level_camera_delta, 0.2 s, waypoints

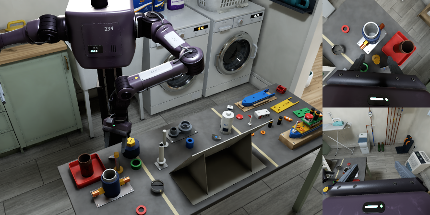R -588 630 801, 44 52 -73, -86 0 -51, 110. L -190 939 911, -14 93 -35, -93 0 37, 68. Base. Camera 1107, 1 62 78, 100 -1 0

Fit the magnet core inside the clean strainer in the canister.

R500500500500500500500 L501504515500500500500 B500500500
